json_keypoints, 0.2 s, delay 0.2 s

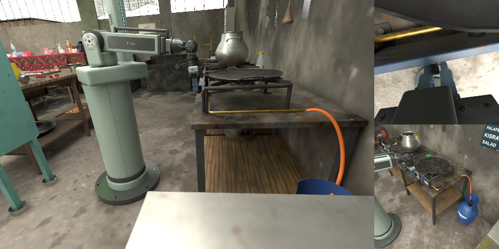R 450 335 723, 9 0 -100, 71 -70 6, 16. Camera 1225 -344 954, -73 56 -39, 63 77 -6
{"arm": {"points": [439.5, 335.4, 842.9, 437.2, 348.2, 722.2, 463.0, 322.5, 724.5]}}

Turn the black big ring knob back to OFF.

{"arm": {"points": [440.2, 338.9, 842.8, 432.4, 357.1, 721.6, 469.5, 320.3, 725.0]}}
